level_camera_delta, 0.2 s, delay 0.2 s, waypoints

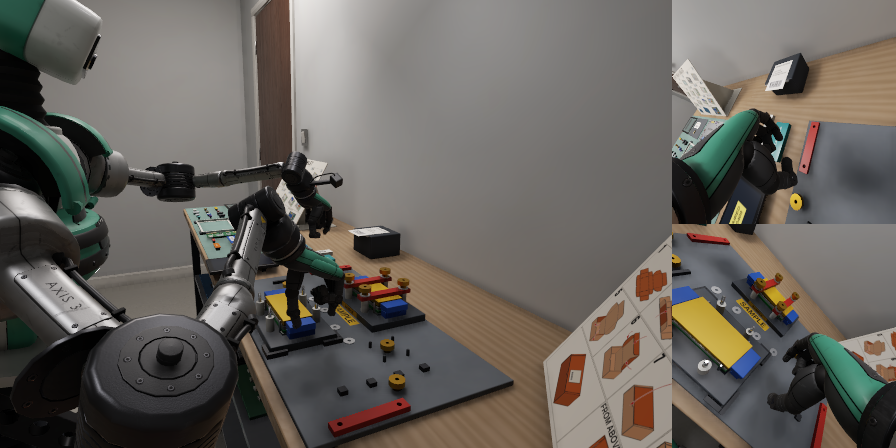R -34 310 638, 2 100 -1, 80 -1 60, 37, tips 15 11 124, 15 82 125, 6 44 74, -10 41 65, -22 39 58. L -39 287 1053, 1 100 0, -41 0 -91, 16, tips 17 -25 106, 17 -69 108, 6 -43 74, -10 -40 66, -22 -40 60. Base. Camera 400, 0 23 97, 100 -1 0

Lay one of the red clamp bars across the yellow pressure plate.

R544474426500456501501t500500500i500500500m500500500r500500500l500500501 L519540512500432501501t500500500i500499500m500500501r500500500l500500500 B500499500
